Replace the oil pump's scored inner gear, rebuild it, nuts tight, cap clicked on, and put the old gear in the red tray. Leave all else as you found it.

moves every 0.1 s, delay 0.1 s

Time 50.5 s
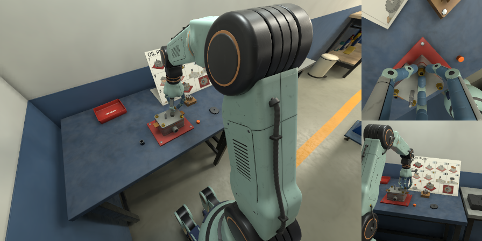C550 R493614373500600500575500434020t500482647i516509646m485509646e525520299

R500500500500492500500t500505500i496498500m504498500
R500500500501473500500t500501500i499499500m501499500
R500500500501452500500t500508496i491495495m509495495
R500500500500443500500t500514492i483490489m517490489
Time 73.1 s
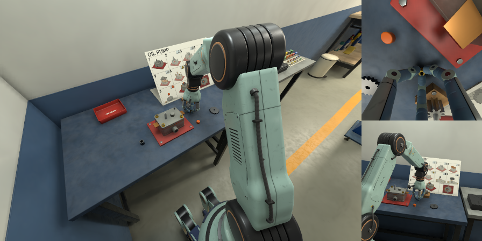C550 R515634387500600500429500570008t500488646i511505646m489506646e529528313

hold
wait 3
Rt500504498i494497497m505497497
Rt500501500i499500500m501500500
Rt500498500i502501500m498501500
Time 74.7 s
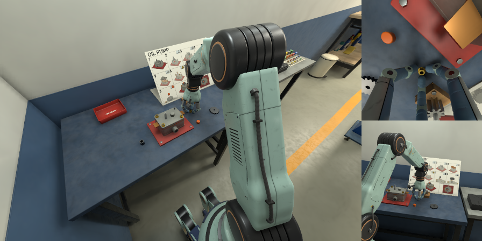C550 R515633387500600500429500570022t500481646i516509647m484509646e529528313

R499483499500507500500m501500500
R497476497500520500500t500501500m501500500
R494467493500533500500m500499500
R491458489501541500500
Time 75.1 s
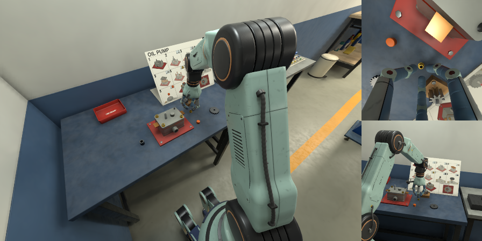C550 R515624386500600500444499583022t500481646i517509647m484510646e530525310

R487454486501544500500
R485455482500545501500t500499500
R481460477500546501500
R475467470500545501500
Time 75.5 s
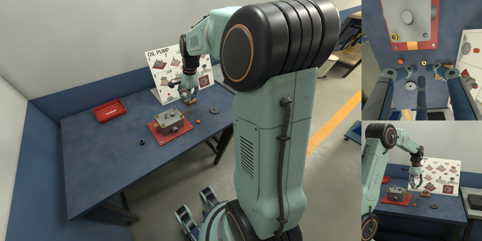C550 R509605379500600503508497600022t500481646i517509647m484509646e530518299

R470475465500545501500
R468482462500546501500m500501500
R467488461500546502500
R467493460500546502500
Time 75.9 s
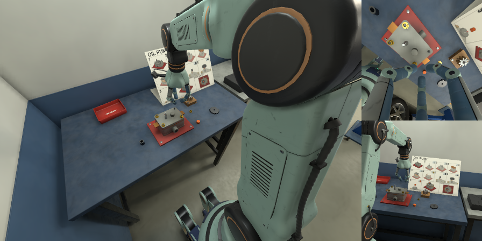C550 R496595363501600504569496572022t500481646i517509647m484509646e531513286

R469503462500546502500
R472516465500546502500
R479525474500546502500
R489526487501546503500
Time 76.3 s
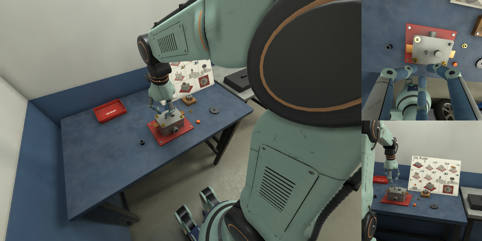C550 R483599347501600505599498511023t500481646i517509647m484510646e532510279

R496522495501541503500
R499516498500531502500
R499509499500519501500
hold
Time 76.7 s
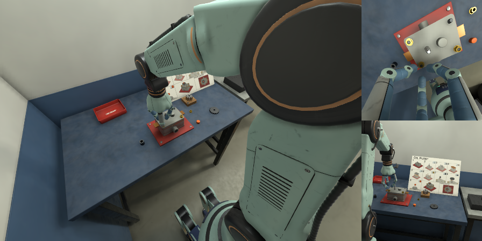C550 R481607345501600506593501462023t500481646i517509647m484510646e531511280

hold
R501500500500500500500
hold
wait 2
R500503501
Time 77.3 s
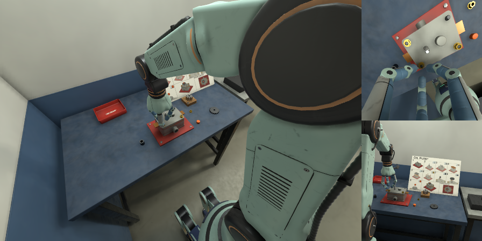C550 R481608345501600506589502455023t500481646i517509647m484510646e531511280

R500506501
R500510500
R500512499
R500511500
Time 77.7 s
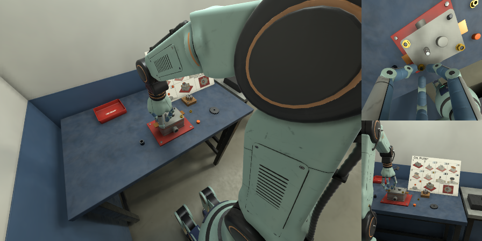C550 R481611345501600506590501455023t500481646i517509647m484510646e530511281

R500508500
R500505500
R500503500
hold
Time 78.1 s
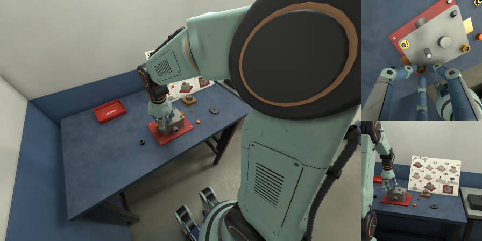C550 R481614345501600506590502456023t500481646i517509647m484510646e529512282

hold
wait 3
R500500500499498501500t500505500i495497500m503497500
R500500500498495500500
R500500500499488499500t500505500i495497499m504498500
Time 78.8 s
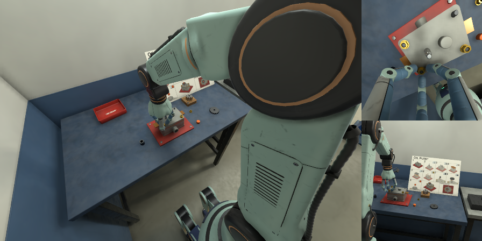C550 R481614345501600505590502457021t500482646i516509647m484509646e529512282

R500500500500478499500t500504500i496498499m504498500
R500500500500463499500t500502499i496498498m503498499
R500500500500449498500t500511494i485491491m514492491
R500500500500443498500t500520487i475485481m524487482
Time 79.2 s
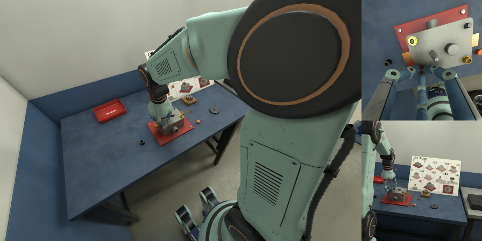C550 R481614345501600504599500489012t500486647i511507647m488507647e529512282

R500500500500441498500t500521487i474484480m525486481
R500500500500441498500t500521487i474484478m525486481
R500502499499442497500t500515491i477487481m522487483
R500503499499441497500t500516490i476486480m523487481
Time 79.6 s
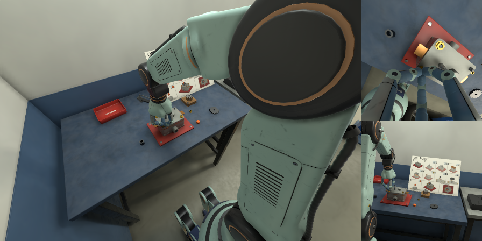C550 R481613345500600505572496569000t500493643i507504644m493504643e529512282

R500503499500442497500t500516489i475485479m524486480
R500503499500442498500
R500503499499442497500
R501503499500442497500
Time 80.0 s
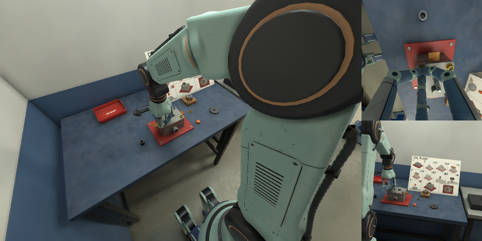C550 R481613345500600505503495600000t500493643i507504644m493504644e529512282

R501503499500441497500
R501503499500441497500
R501503499500442497500
R501503500500441497500
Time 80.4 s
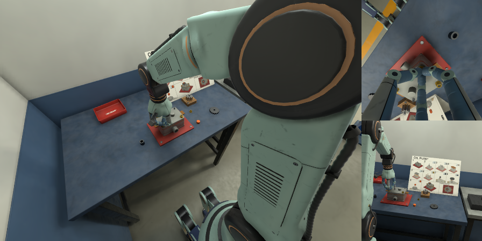C550 R481613345500600505418497557000t500493643i507504644m493504644e529512282

R501503500500442497500
R501503500500442497500
R501503500500442497500
R501503500500442497500
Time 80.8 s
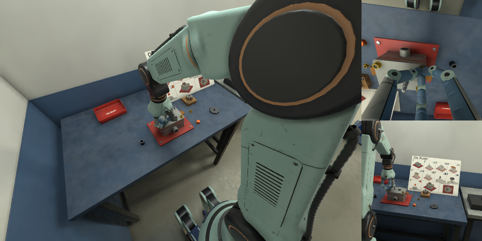C549 R481613345500600504404501472000t500493643i507504644m492504644e529512282

R501503501501441497500
R501503501501441497500
R501504501500441497500
R501504501500441497500
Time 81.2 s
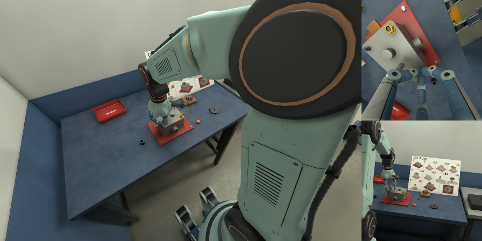C549 R481613345500600504451504413000t500492643i507504644m492504644e529512282

R500504501501446497500
R500504501501466498500
R500504501500488499500
R500504501500498500500
